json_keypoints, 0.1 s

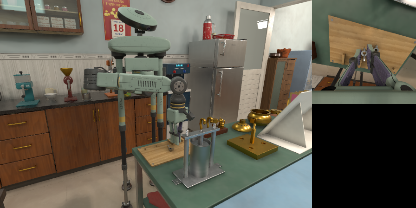R 602 96 45, 1 0 -100, 49 -87 0, 14. Base. Camera 1262 -141 397, -94 20 -26, 21 98 -1
{"arm": {"points": [601.3, 96.0, 164.6, 593.7, 111.2, 44.6, 610.3, 81.1, 44.6]}, "base": [0.0, 0.0, 0.000]}

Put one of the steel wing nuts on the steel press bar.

{"arm": {"points": [603.3, 96.6, 216.6, 592.4, 105.6, 96.6, 613.5, 87.3, 96.6]}, "base": [-0.1, 0.0, 0.000]}
